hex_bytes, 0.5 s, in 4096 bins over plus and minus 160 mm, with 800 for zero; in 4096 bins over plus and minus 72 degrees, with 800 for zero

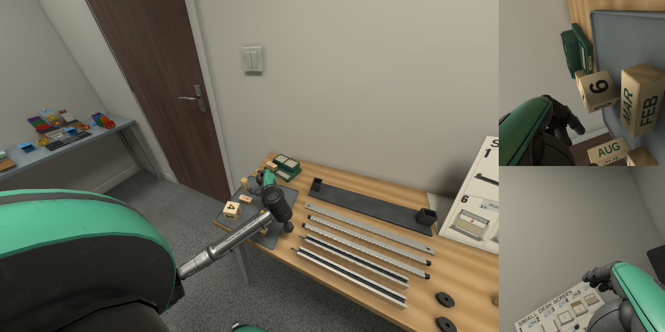R 488 156 -192, 7 24 97, 92 -39 3, 96, tips 15 -12 123, 21 106 124, 4 106 125, -13 107 122, -28 104 102. L -19 458 451, -69 47 55, -63 0 -78, 25, tips 15 -19 124, 15 -75 125, 7 -44 74, -10 -40 66, -21 -39 60. Base. Head 36 32. Camera 532, -6 62 78, 100 9 0

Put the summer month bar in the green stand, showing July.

8008008008008008000008008008008008008008008008008008008008008008008047EEA3E8088007EECFF8047B8800803853801800800800800800800800800800800800800800800
